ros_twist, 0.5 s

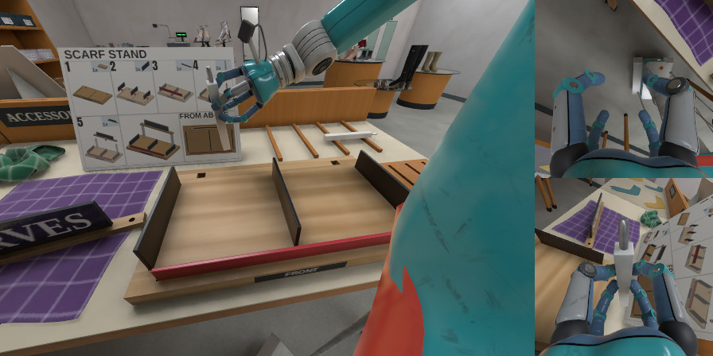R 459 -277 173, 51 75 -43, 64 -66 -39, 22, tips 0 -17 121, 17 0 121, 0 18 123, -18 0 122. L 382 329 231, 0 0 -100, 70 -71 0, 70, tips 0 42 123, 42 0 123, 0 -42 123, -42 0 123. Base. Head -48 38. Camera 134 -64 283, 53 -59 -62, -74 -67 0

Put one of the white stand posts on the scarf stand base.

right_twist: {linear: {x: 0.039, y: 0.119, z: -0.021}, angular: {x: 0.41, y: 0.32, z: -0.33}}
right_gripper: {position: 0.007}
right_thumb: {thumb_x: 0.000, thumb_y: 0.000, thumb_z: 0.000}
right_index: {index_x: 0.000, index_y: 0.000, index_z: 0.000}
right_middle: {middle_x: 0.000, middle_y: 0.000, middle_z: 0.000}
right_ring: {ring_x: 0.000, ring_y: 0.000, ring_z: 0.000}
left_twist: {linear: {x: 0.000, y: 0.000, z: 0.000}, angular: {x: 0.00, y: 0.00, z: 0.00}}
left_gripper: {position: 0.070}
left_thumb: {thumb_x: 0.000, thumb_y: 0.000, thumb_z: 0.000}
left_index: {index_x: 0.000, index_y: 0.000, index_z: 0.000}
left_middle: {middle_x: 0.000, middle_y: 0.000, middle_z: 0.000}
left_ring: {ring_x: 0.000, ring_y: 0.000, ring_z: 0.000}
cmd_vel: {linear: {x: 0.000, y: 0.000}, angular: {z: 0.000}}
head: {pan: 0.00, tilt: 0.00}
